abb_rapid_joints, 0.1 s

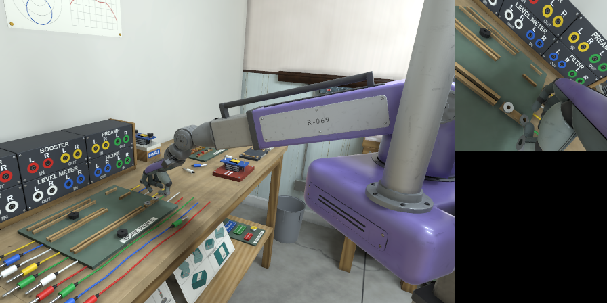R joints -41 73 90 1 -36 -2, 535 441 30, 0 -1 -100, 74 67 0, 8, tips 17 29 104, 18 67 105, 6 36 87, -8 31 79, -18 32 71. Torso joints 701. Base. Camera -312 568 466, 87 -37 -32, -38 -92 5
MoveAbsJ [-40.8,72.7,89.7,1.1,-35.9,-2.0], vmax, fine, tool0;
g_MoveTo 7.6;
Set_thumb [17.3,28.9,103.9];
Set_index [17.8,67.0,105.1];
Set_middle [6.4,36.1,86.6];
Set_ring [-8.5,31.1,78.6];
Set_little [-18.0,31.9,70.6];
Set_torso [701.2];
Set_base [0.0,0.0,0.0];

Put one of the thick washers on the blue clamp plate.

MoveAbsJ [-40.8,71.4,93.6,1.2,-34.3,-1.7], vmax, fine, tool0;
g_MoveTo 7.3;
Set_thumb [17.3,28.9,104.0];
Set_index [17.3,66.7,104.8];
Set_middle [6.3,36.3,87.0];
Set_ring [-8.6,30.6,78.0];
Set_little [-17.5,32.2,71.2];
Set_base [0.0,0.1,0.0];
